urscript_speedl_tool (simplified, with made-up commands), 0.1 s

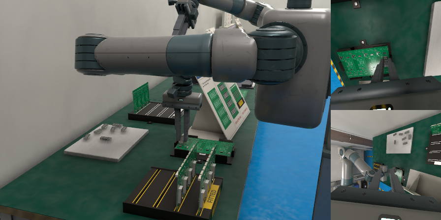R 40 149 1336, -31 71 -64, 31 71 63, 30. L 63 465 1138, 2 100 8, -96 0 29, 15. Base. Camera 516, 0 30 95, 100 -1 0

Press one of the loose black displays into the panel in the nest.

right: speedl(in_tool([0.000, 0.000, 0.000, 0.00, 0.00, 0.00]), a=5)
right: rq_move(196)
left: speedl(in_tool([0.004, -0.008, 0.010, -0.01, -0.02, 0.00]), a=5)
left: rq_move(254)
set_base([0.000, 0.000, 0.00])
